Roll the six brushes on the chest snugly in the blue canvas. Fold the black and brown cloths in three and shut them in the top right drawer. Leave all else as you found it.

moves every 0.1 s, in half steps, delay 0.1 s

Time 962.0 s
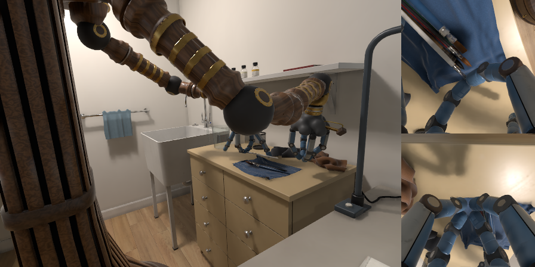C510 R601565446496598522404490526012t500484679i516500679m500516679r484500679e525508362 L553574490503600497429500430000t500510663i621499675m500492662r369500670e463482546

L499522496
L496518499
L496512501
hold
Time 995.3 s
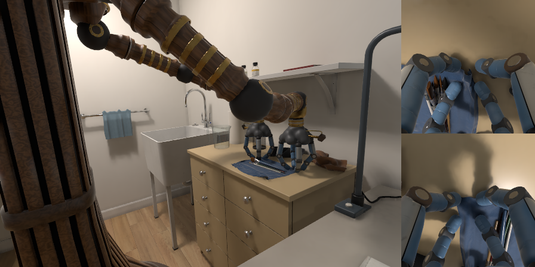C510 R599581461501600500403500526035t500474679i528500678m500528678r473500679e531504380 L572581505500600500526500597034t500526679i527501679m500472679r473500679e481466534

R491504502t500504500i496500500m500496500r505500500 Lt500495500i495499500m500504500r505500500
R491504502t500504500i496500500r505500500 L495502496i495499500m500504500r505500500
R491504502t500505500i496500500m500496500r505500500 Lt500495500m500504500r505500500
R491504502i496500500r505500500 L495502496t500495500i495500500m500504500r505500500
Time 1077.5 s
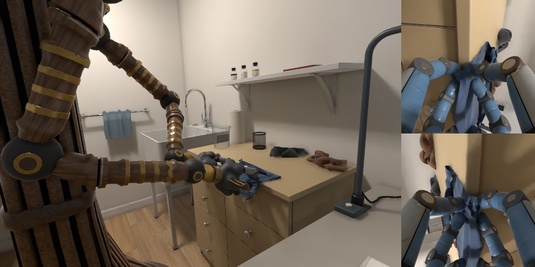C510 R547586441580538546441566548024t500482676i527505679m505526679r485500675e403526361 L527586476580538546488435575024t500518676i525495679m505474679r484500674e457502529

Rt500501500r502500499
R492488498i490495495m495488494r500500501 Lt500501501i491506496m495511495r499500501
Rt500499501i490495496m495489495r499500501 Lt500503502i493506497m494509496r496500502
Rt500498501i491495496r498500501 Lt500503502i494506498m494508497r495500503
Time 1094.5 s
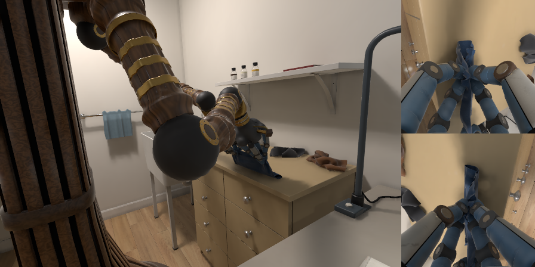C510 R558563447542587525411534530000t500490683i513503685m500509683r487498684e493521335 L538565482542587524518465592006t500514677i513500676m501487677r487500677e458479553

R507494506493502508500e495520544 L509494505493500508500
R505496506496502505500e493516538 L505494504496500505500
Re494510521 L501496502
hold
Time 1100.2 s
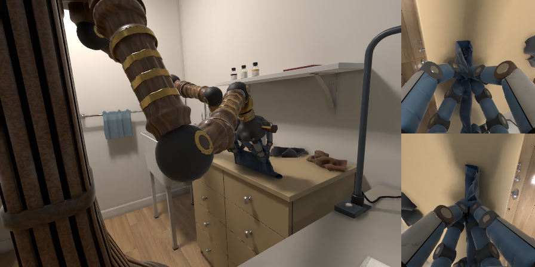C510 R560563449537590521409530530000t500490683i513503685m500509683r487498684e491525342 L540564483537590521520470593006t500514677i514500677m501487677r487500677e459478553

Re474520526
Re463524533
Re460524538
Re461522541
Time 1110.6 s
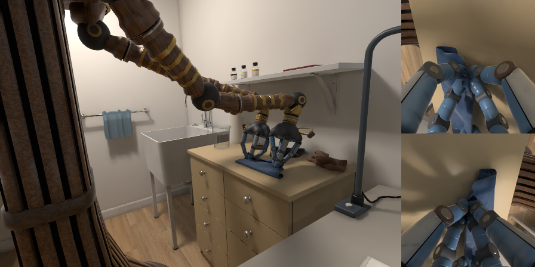C510 R579576459465591480409471529000t500490683i513503685m500509683r487498684e504499443 L558577493465591480521529594006t500514677i514500677m501487677r487500677e485475516

R496506499 L494506500501500498500
R494506498501500496500 L492506498501500496500
R494506498502500494500 L492506498501500496500
R494504498 L494504498503500497500
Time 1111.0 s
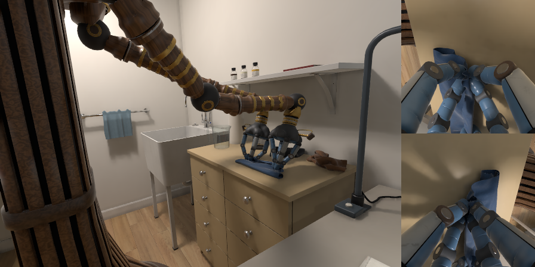C510 R579578459466592481408473529000t500490683i513503685m500509683r487498684e502501443 L558580493466592480521528594006t500514677i514500677m501487677r487500677e484476518

R495504496 L494502498
L494500498501500498500
hold
hold
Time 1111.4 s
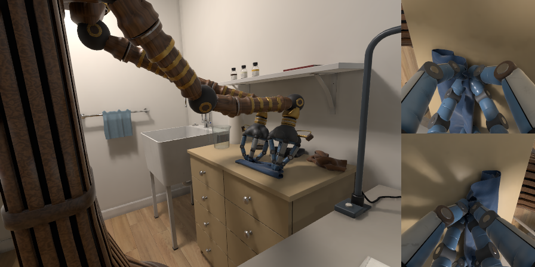C510 R579579459467593481408474529000t500490683i513503685m500509683r487498684e501502443 L557580493468593481522526594006t500514677i514500677m501487677r487500677e483477519

hold
hold
hold
hold
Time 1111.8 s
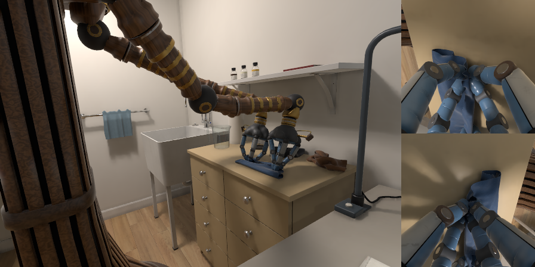C510 R579579459467593481408474529000t500490683i513503685m500509683r487498684e501502443 L558580493468593481522526594006t500514677i514500677m501487677r487500677e483477519

hold
hold
hold
R496500499502500499500
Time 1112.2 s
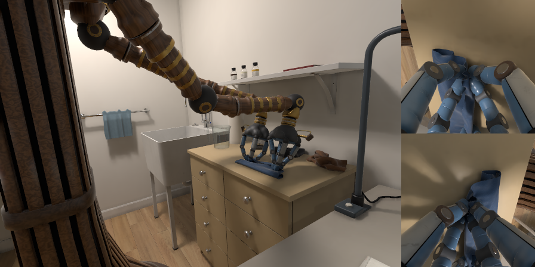C510 R579579459467593481408474529000t500490683i513503685m500509683r487498684e501502443 L558580493468593481522526594006t500514677i514500677m501487677r487500677e483477519

R494504498504500493500t500511493i480497490m500484492r518502490 L500496500504500493500t500502500i501500500m499499500r499500500
R494506498508500488500t500495497i498497496m500501497r501502495 L500494500508500486500t500510501i510500501m499490501r490500501
R496504499509500482500t500482498i516498496m500520497r483502496 L498494499509500482500t500518502i518500502m499481502r481500502e480498546
R500504500510500480500t500477498i520498496m500524498r479502496e459524498 L498498499510500480500t500518502i519500502m500480502r480500502
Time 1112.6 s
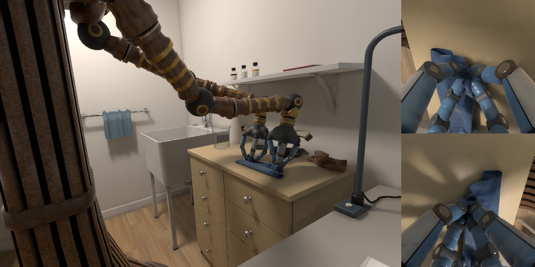C510 R578579459474595485406478528002t500488681i513501685m500509683r486497683e494507442 L558580493474595485523521595017t500520678i518500677m500483677r483500677e480477527

R502502501510500480500t500479499i525500498m500530499r477502497 L499498502510500480500
R502500501512500481500t500487499i514500498m500515498r487501499 L501498502510500480500t500506500
R502500501509500482500t500493499r495500500 L503498503509500482500
R504498501509500484500m500499499 L504498501509500484500t500501500
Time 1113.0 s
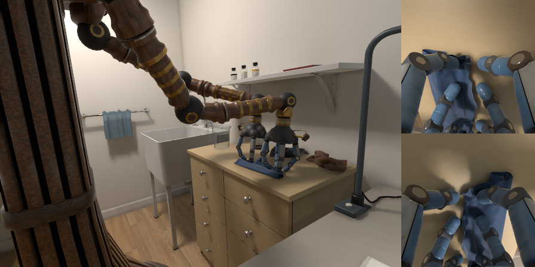C510 R580580460490599494404492526052t500464679i535500679m500535679r465500679e485513440 L560580494490599494526508596050t500535679i534500679m500466679r466500679e474477536

R507498504508500486500t500501500 L507500504508500486500
R507500504508500488500 L507500504508500488500
R509500505507500490500t500502500 L509498505505500489500
R511498505505500491500t500501500 L509498505505500491500
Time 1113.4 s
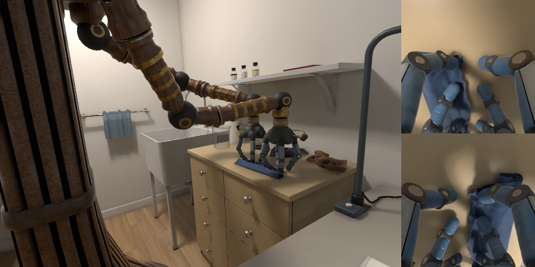C510 R582580461499600500403499526051t500464679i535500679m500535679r465500679e481516438 L562580495500600500526500597050t500535679i534500679m500466679r465500679e473477538

R513498506504500493500 L510498507
R512498508504500495500 L512498508501500496500
R512500508 L514498508501500496500
R512498508 L514498508
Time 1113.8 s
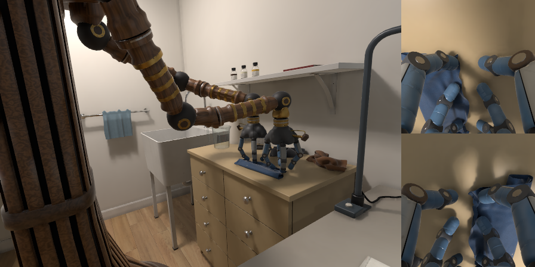C510 R585580463503600502403502526050t500465679i535500679m500535679r465500679e482515438 L565580497503600501526498597050t500535679i534500679m500466679r465500679e473477538

R514498508e521482514 L514498508e515492486
R514498508e521482514 L512498508
R512498508e520484510 L511498505
R509498505 L511498505
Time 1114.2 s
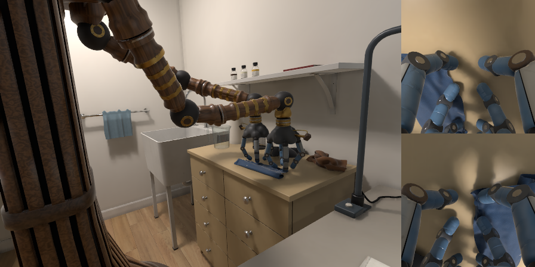C510 R589580465503600502403502526050t500465679i535500679m500535679r465500679e485513440 L568580499503600501526498596050t500535679i534500679m500466679r465500679e475475536

R509496505 L511496505
R509494505 L508494507
R509488505499500502500 L507488504499500502500
R507482504 L507482504499500504500
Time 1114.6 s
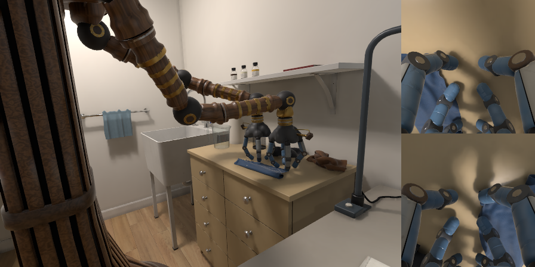C510 R591580466503600502403502526050t500465679i535500679m500535679r465500679e488510441 L571580500503600501526498596050t500535679i534500679m500466679r465500679e477474535

R503474503497500503500 L504474501499500504500
R502468501 L500468500497500503500
R498464499 L498464501
R493466496499500502500 L494464498500500500500
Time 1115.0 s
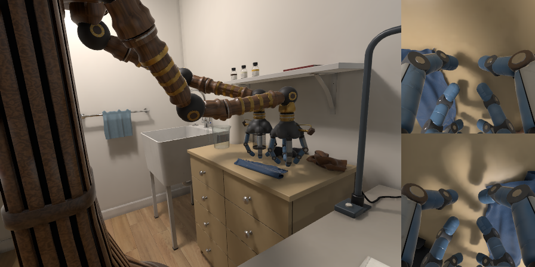C510 R592574467501600500403500526050t500465679i535500679m500535679r465500679e489508443 L572574501500600500526500597050t500535679i534500679m500466679r465500679e477472536

R492468498 L493468496
R493476496e505490512 L493476496
R495486496 L494486498
hold
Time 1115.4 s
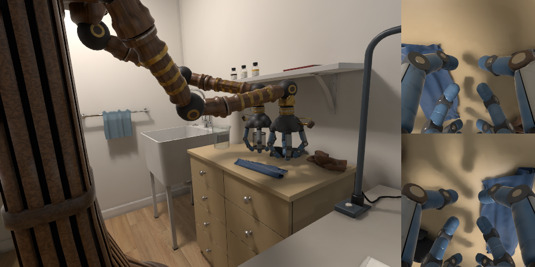C510 R591568466500600500403500526050t500465679i535500679m500535679r465500679e489508444 L571568500500600500526500597050t500535679i534500679m500466679r465500679e477470538

hold
hold
hold
hold
R499494496
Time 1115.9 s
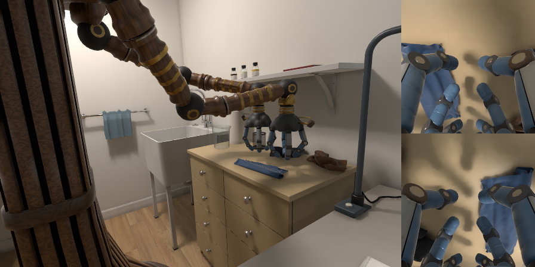C510 R591568466500600500403500526050t500465679i535500679m500535679r465500679e489508444 L571568500500600500526500597050t500535679i534500679m500466679r465500679e477470538

R501492490
R503488482
R502486478
R503484474
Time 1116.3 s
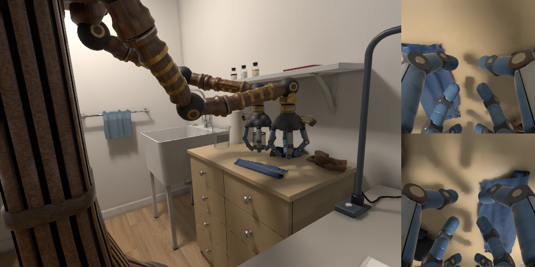C510 R592566463500600500403500526050t500465679i535500679m500535679r465500679e489508444 L571568500500600500526500597050t500535679i534500679m500466679r465500679e477470538

R503482470
R501482467
R499482466
R498484464
